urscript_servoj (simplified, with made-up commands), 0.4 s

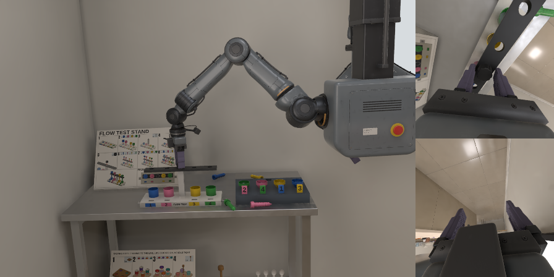R joints 127 -20 -108 117 -72 46 134, 214 -22 145, -11 -57 -81, 98 -18 0, 94. L joints -23 145 -71 98 15 41 -140, 196 727 163, 0 0 -100, -97 -24 0, 42. Torso joints 397. Camera -1440 618 606, 98 -1 -20, -2 -100 -5
right: servoj([2.2180, -0.3543, -1.8871, 2.0348, -1.2635, 0.8088, 2.3474])
right: rq_move(0)
left: servoj([-0.3962, 2.5288, -1.2364, 1.7102, 0.2560, 0.7226, -2.4465])
left: rq_move(140)
set_torso([0.397])

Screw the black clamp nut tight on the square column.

left: servoj([-0.2430, 2.4859, -1.1670, 1.7164, -0.0129, 0.7339, -1.7500])
